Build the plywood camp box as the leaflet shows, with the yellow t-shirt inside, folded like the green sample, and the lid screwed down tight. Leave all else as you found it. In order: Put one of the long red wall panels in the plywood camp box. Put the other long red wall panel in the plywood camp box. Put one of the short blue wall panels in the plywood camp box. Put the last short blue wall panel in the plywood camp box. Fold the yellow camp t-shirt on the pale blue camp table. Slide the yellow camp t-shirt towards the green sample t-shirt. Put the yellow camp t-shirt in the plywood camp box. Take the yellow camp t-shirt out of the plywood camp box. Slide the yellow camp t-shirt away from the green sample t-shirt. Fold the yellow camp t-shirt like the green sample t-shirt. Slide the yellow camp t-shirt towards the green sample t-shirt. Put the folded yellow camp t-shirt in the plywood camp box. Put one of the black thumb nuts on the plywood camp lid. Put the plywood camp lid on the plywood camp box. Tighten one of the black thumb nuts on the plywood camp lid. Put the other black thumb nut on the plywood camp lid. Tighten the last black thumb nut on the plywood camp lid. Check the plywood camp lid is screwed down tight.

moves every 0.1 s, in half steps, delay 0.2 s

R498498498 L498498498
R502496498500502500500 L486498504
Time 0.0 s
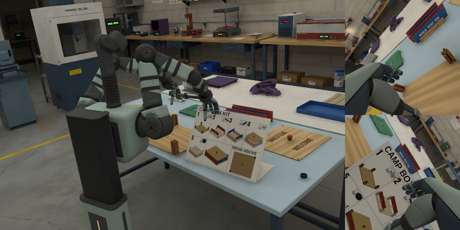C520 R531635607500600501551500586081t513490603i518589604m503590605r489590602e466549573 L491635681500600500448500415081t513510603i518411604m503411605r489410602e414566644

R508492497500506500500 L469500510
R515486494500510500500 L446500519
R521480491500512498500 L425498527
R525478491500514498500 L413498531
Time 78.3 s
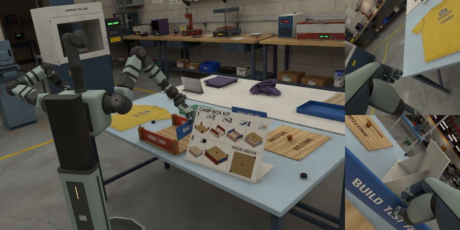C520 R510665665509599495568490427000t511532603i518544605m506545605r492537546e446564682 L305638765500600500477500403081t513510603i518411604m503411605r489410602e252598699

R500500496502490500500
R500500498502490500500
R500498498500488502500i497487493m499482489
R500498496500488502500
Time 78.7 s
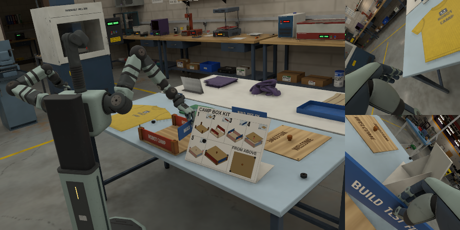C520 R510665665509600497573492432000t510531603i519543605m505544605r492537546e446563680 L305638765500600500477500403081t513510603i518411604m503411605r489410602e252598699

R500500496502492500500t504530484i497491496
R500500496502494500500t506530484i497498499m499481488
hold
Rt508530484i497493496
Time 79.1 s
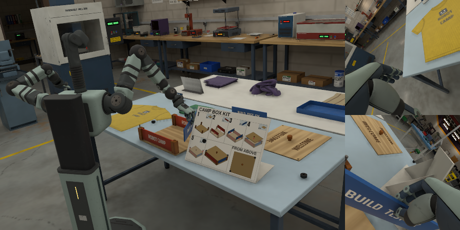C520 R510665664509600499578493438000t507532603i521541604m505545606r492537546e446562679 L305638765500600500477500403081t513510603i518411604m503411605r489410602e252598699

Rt507528485i496489495m499480487
hold
hold
Rt506524489i496492497m499484490
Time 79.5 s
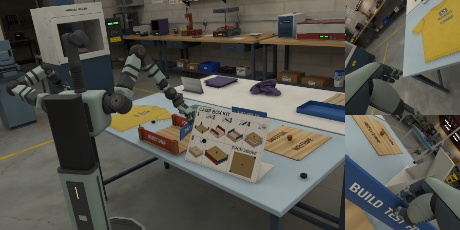C520 R510665664508600499579493439000t509532603i522543605m505545606r492537546e446562678 L305638765500600500477500403081t513510603i518411604m503411605r489410602e252598699

Rt506520492i497495498m499485491
Rt505517494m499487492
Rt504515494m499488493
Rt503514495m498488493
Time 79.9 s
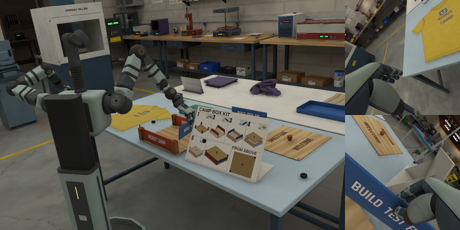C520 R510665664508600499579493439000t511532604i521545605m505545606r492537546e446562678 L305638765500600500477500403081t513510603i518411604m503411605r489410602e252598699

Rt502513495
Rt502513496i498494498m497489494
Rt501513496i498495498
Rm497491495
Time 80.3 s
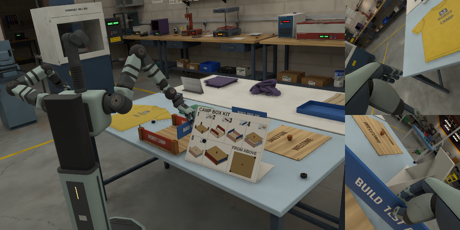C520 R510665664508600499579493439001t513530604i521544605m507544605r492537546e446562678 L305638765500600500477500403081t513510603i518411604m503411605r489410602e252598699

hold
hold
Rt502513495m498493496
hold
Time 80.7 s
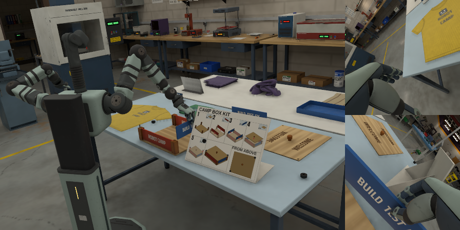C520 R510665664508600499579493439001t512530605i520544605m506543605r492537546e446562678 L305638765500600500477500403081t513510603i518411604m503411605r489410602e252598699

Rm499494496
Rm500494497
hold
hold
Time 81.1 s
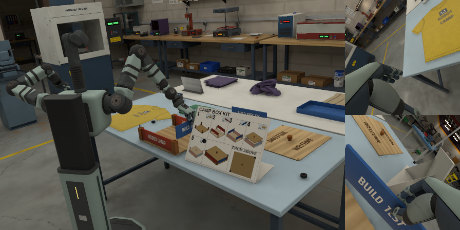C520 R510665664508600499579493439001t512530604i520544605m505543605r492537546e446562678 L305638765500600500477500403081t513510603i518411604m503411605r489410602e252598699

hold
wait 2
R502500498500502500500
R502500498502504500500
R502498500504506500500
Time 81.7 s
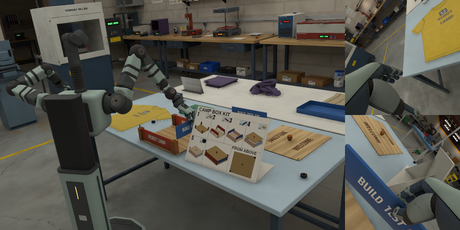C520 R510665664508600499579493439001t513530604i520544605m505544605r492537546e446562678 L305638765500600500477500403081t513510603i518411604m503411605r489410602e252598699

R502498500504508500500
R502498498504510500500
R502500498504510500500
R502498498504510500500
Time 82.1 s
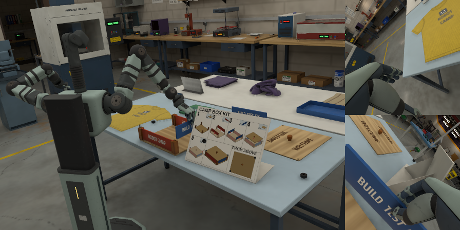C520 R510665665509600501576494435001t513530604i520545605m505544605r492537546e446562678 L305638765500600500477500403081t513510603i518411604m503411605r489410602e252598699

R500498498504510500500
R500498498504508500500
hold
R502500498502502500500
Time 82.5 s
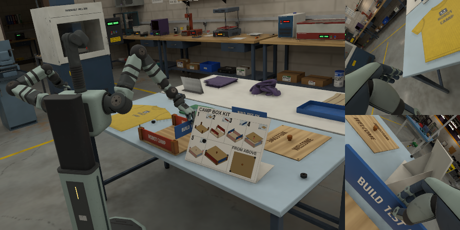C520 R510665665509600503571495429001t513530604i520545605m505544605r492537546e447562678 L305638765500600500477500403081t513510603i518411604m503411605r489410602e252598699

hold
hold
hold
R498502496498500500500
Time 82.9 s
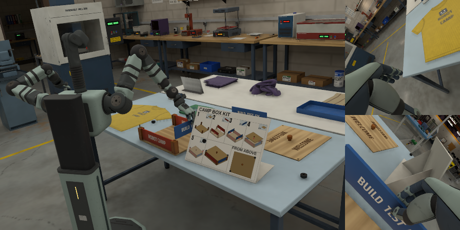C520 R510665665509599504569496428001t513530604i520545605m505544605r492537546e447562677 L305638765500600500477500403081t513510603i518411604m503411605r489410602e252598699

R498504496498500498500
R498506498498500498500
R500508498
R500508498
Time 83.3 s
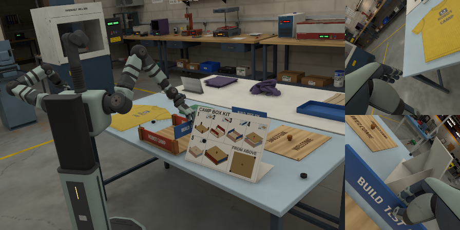C520 R510665665510599503569495428001t513530604i520545605m505544605r492537546e447562678 L305638765500600500477500403081t513510603i518411604m503411605r489410602e252598699

R500508498
R500508496
R500508498
R500508498
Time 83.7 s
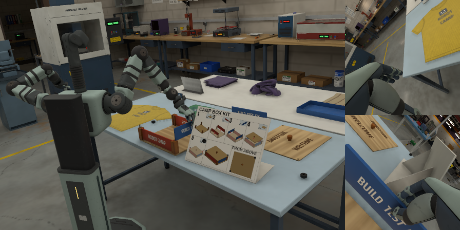C520 R510667665510599502569495428001t513530604i520545605m505544605r492537546e448564679 L305638765500600500477500403081t513510603i518411604m503411605r489410602e252598699

R500508498
hold
hold
hold
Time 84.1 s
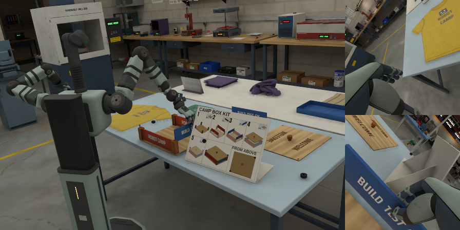C520 R510669665510599502569495428001t513530604i520545605m505544605r492537546e449565680 L305638765500600500477500403081t513510603i518411604m503411605r489410602e252598699

R500502498
R500508498
R500514498
R500518498
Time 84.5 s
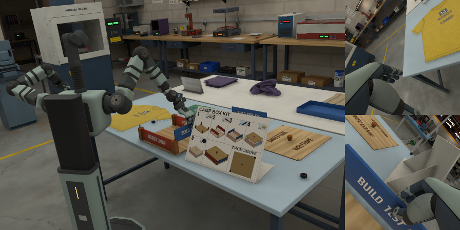C520 R510670665510599502569495428001t513530604i520545605m505544605r492537546e449565680 L305638765500600500477500403081t513510603i518411604m503411605r489410602e252598699

R500518498
R502518498
R500518498
R500520498
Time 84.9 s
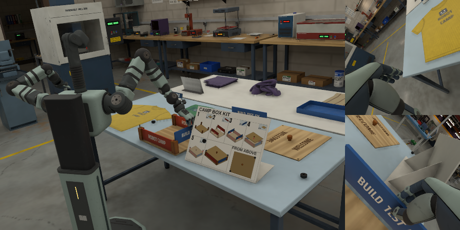C520 R510674665510599502569495428001t513530604i520545605m505544605r492537546e451568682 L305638765500600500477500403081t513510603i518411604m503411605r489410602e252598699

R500520498
R500518498
R500518498
R500518498
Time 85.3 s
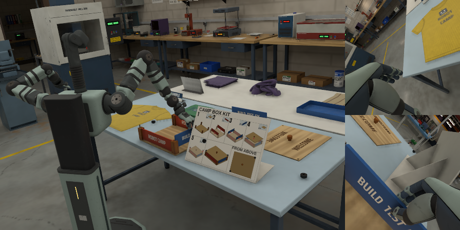C520 R510678665510599502569495428001t513530604i520545605m505544605r492537546e454571684 L305638765500600500477500403081t513510603i518411604m503411605r489410602e252598699

R500518498
R500518498
R500518498
R500518498
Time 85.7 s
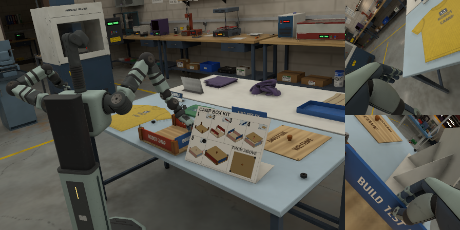C520 R510682665510599502569494428001t513530604i520545605m505544605r492537546e456574686 L305638765500600500477500403081t513510603i518411604m503411605r489410602e252598699

R500516498
R500510498
R498508500
hold
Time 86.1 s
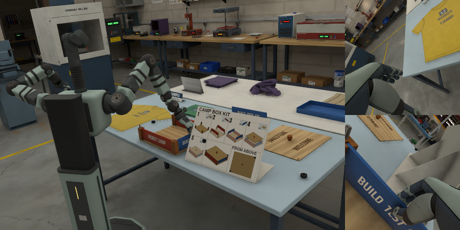C520 R510685665511599502569494428001t513530604i520545605m505544605r492537546e457577687 L305638765500600500477500403081t513510603i518411604m503411605r489410602e252598699

hold
hold
R500502498t500506498i499497499m500497499
R500500498t499500500i500500501m500499500
Rt500499500i500501500m500501500
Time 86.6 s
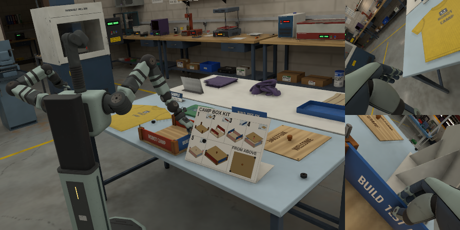C520 R510685665511599502569494428001t513530604i520545605m505544605r492537546e458578687 L305638765500600500477500403081t513510603i518411604m503411605r489410602e252598699

hold
Rt500499500i500501499m500501500
Ri500502500m500501500
Rt500495500i500506500m500506500
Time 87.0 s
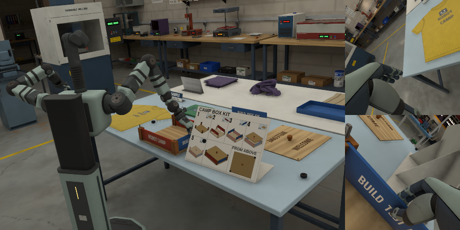C520 R510686665510599502569494428005t513528604i521546606m505545606r492537546e458577687 L305638765500600500477500403081t513510603i518411604m503411605r489410602e252598699

Rt500492500i500510500m500511500r500499504
Rt500492500i500510500m500511500r500497505
Rt500495500r500498506
Rt500499500r500499505
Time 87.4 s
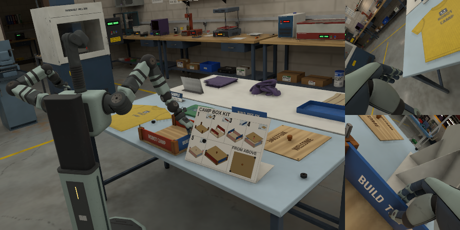C520 R510686665510599502569494428018t513523604i521553605m505553606r492536548e458577687 L305638765500600500477500403081t513510603i518411604m503411605r489410602e252598699

R502496498i499501500r500500504
R502482498
R500464498
R500444498
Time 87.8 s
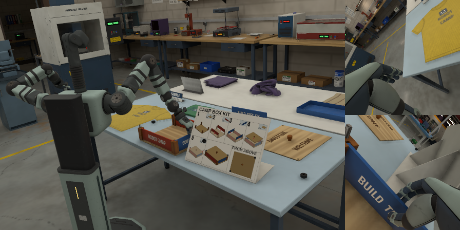C520 R510685665510599502569495428025t513520604i520558606m505558606r492534554e458577687 L305638765500600500477500403081t513510603i518411604m503411605r489410602e252598699

R500430500
R503428512500496500500
R507438525498488502500
R513456539498478504500
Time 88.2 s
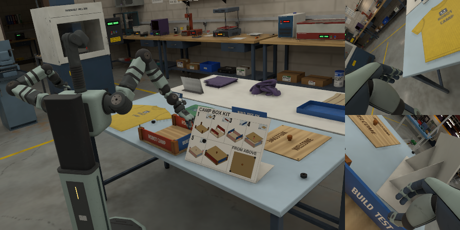C520 R510672665510599502569495428025t513521604i520558606m505558606r492534555e452568683 L305638765500600500477500403081t513510603i518411604m503411605r489410602e252598699

R516470550497470504500
R519480558497466504500
R520486562497464506500
R520488562499464506500
